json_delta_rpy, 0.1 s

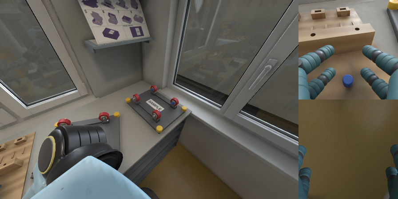R 172 -338 573, 1 0 -100, 99 16 1, 112, tips 19 -66 131, 19 66 131, -19 66 131, -19 -66 131. L -310 593 721, 38 83 -41, 91 -42 0, 37, tips 19 27 131, 19 -27 131, -19 -27 131, -19 27 131. Base. Head 44 41. Camera 109 58 1266, 54 53 -65, 70 -72 0

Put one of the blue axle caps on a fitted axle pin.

{"left": {"position": {"x": -0.5, "y": 0.3, "z": -6.3}, "grip": 0.25, "thumb": {"thumb_x": 0.0, "thumb_y": -1.2, "thumb_z": 0.0}, "index": {"index_x": 0.0, "index_y": 1.2, "index_z": 0.0}, "middle": {"middle_x": 0.0, "middle_y": 1.9, "middle_z": 0.0}, "ring": {"ring_x": 0.0, "ring_y": -1.2, "ring_z": 0.0}}}
